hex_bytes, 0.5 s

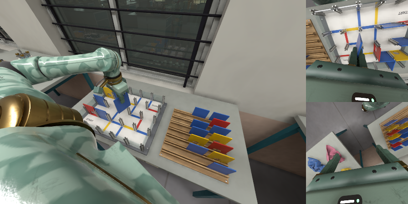R 529 131 -95, 0 100 0, -76 0 65, 110. L -160 387 364, 2 100 0, -75 2 66, 3. Base. Head 41 48. Camera 592, 0 74 67, 100 0 0

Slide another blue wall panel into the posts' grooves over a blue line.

8038047FE800800800000933C4C7EF7FC7FF45DFFB800800800800800
